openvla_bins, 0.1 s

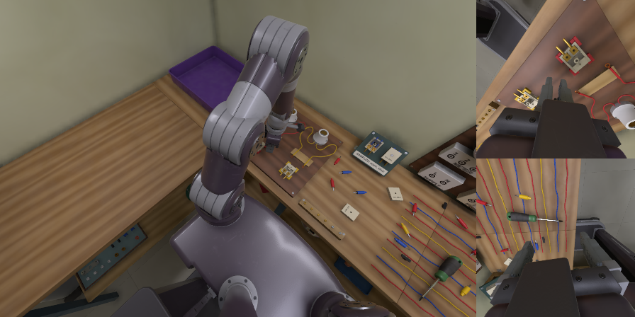R 590 346 453, 1 48 88, -62 70 -37, 94. L 131 -45 800, -1 50 87, 21 -85 49, 16. Base. Camera 736, 0 -48 -88

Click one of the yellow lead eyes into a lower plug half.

128 128 128 128 128 128 255 137 129 127 127 143 154 42 128 128 128
